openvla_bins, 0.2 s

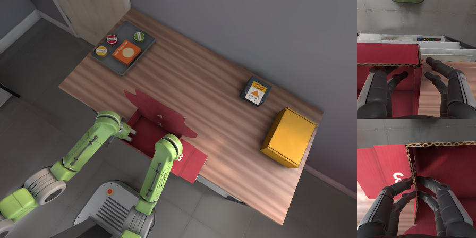R -33 148 899, 0 20 98, -85 -51 10, 0, tips 19 -6 146, 18 6 146, -18 7 146, -18 -6 146. L -255 61 929, -1 18 98, -86 -51 9, 38, tips 18 27 146, 18 -27 147, -18 -27 147, -18 27 147. Base. Camera 947, 7 -31 -95

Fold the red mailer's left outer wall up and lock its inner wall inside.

128 128 128 128 128 128 0 128 128 128 128 128 128 128 128 128 128 128 129 130 119 98 122 136 125 77 128 128 128 128 128 128 128 128 128 128 128 128 128 128 128
